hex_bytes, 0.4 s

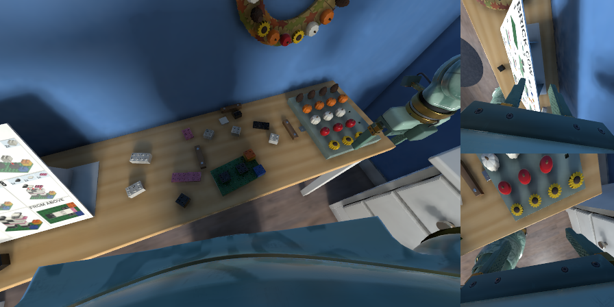R 408 391 245, 0 100 0, 99 0 13, 110. L -694 204 148, 0 100 1, 8 -1 100, 47. Base. Camera 531, 0 88 47, 100 0 0

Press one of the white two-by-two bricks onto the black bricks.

800800800800800800000800800800800800800931751B47806
